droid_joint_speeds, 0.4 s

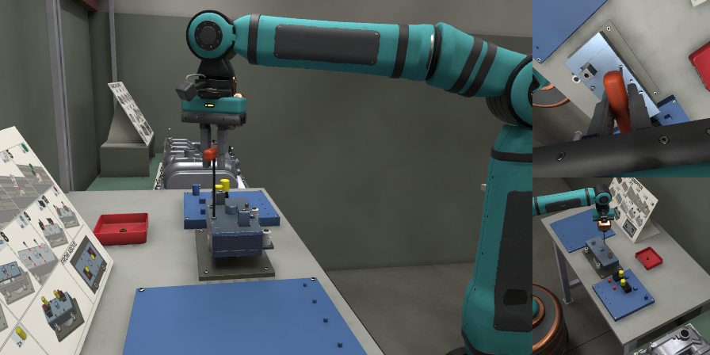R joints 2 -5 92 0 93 97, 603 -21 1083, 0 0 -100, 99 -15 0, 17. Camera 450 753 1241, 7 -97 -23, -100 -8 3

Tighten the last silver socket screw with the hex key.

[0.00, 0.00, 0.00, 0.00, 0.00, 0.01, 1.00]
